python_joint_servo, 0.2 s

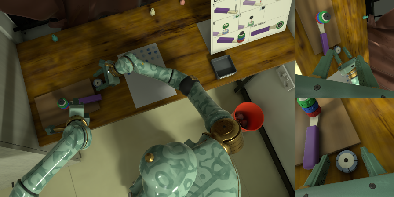R joints 64 19 -48 73 -125 68 -53, 652 -22 31, 32 70 -63, 91 -42 -1, 63. L joints 125 44 -94 126 -136 86 -70, 530 118 258, 68 -20 -71, 49 -59 64, 45. Torso joints 250. Base. Camera 167 58 1223, 22 -17 -96, -63 -78 0
right.servo_j([1.108, 0.326, -0.837, 1.279, -2.179, 1.180, -0.918])
right.gripper.move(0.063)
left.servo_j([2.178, 0.777, -1.634, 2.195, -2.375, 1.508, -1.217])
left.gripper.move(0.045)
torso.move(0.250)
base.move(0.000, 0.000, 0.000)

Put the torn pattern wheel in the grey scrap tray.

right.servo_j([1.093, 0.318, -0.838, 1.257, -2.172, 1.158, -0.935])
